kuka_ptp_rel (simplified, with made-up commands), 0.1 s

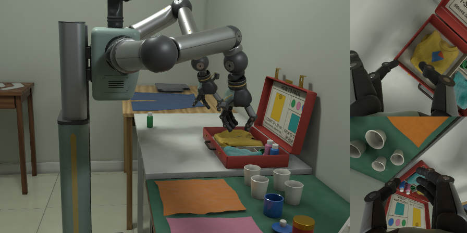R joints 132 83 -120 120 -80 13 -6, 453 -387 975, 20 21 -96, -70 71 1, 34, tips 0 -27 145, 23 25 147, 0 25 146, -23 25 147. L joints 124 4 -121 117 -70 2 -41, 501 73 940, 37 23 -90, 55 -84 1, 44, tips 0 32 145, 23 -102 130, 0 -30 147, -23 -100 131. Torso joints 681. Base. Camera -29 -1598 1312, 20 95 -24, 98 -20 3

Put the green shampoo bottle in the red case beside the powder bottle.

R: PTP_REL {A1 0.08, A2 -0.09, A3 0.06, A4 -0.05, A5 -0.10, A6 0.12, A7 0.04}
R: GRIP(34.6)
L: PTP_REL {A1 0.36, A2 0.82, A3 -0.32, A4 1.30, A5 -0.86, A6 1.05, A7 4.04}
SET_torso({t1 -1.1})
